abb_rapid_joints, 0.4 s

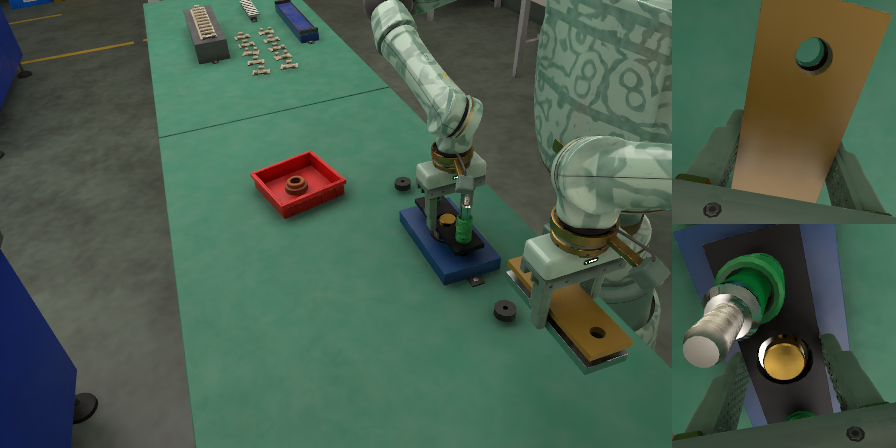R joints 88 13 -112 104 -128 82 -17, 372 -15 62, 0 0 -100, 100 -3 0, 56. L joints 102 67 -111 121 -122 90 -65, 393 311 153, -1 0 -100, 100 -3 -1, 56. Torso joints 353. Base. Camera 774 669 687, -21 -75 -62, -94 33 -8
T_ROB_R: MoveAbsJ [88.2,12.8,-111.8,103.7,-127.8,82.0,-16.6], vmax, fine, tool0;
T_ROB_R: g_MoveTo 55.7;
T_ROB_L: MoveAbsJ [102.2,67.2,-111.1,120.7,-122.2,89.9,-64.5], vmax, fine, tool0;
T_ROB_L: g_MoveTo 55.8;
Set_torso [353.1];
Set_base [0.0,0.0,0.0];

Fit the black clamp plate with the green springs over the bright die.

T_ROB_R: MoveAbsJ [87.6,12.6,-112.1,103.2,-128.2,81.5,-16.4], vmax, fine, tool0;
T_ROB_R: g_MoveTo 45.6;
T_ROB_L: MoveAbsJ [102.6,67.3,-110.9,121.0,-122.1,90.5,-64.6], vmax, fine, tool0;
T_ROB_L: g_MoveTo 45.5;
Set_base [0.1,-0.1,0.0];
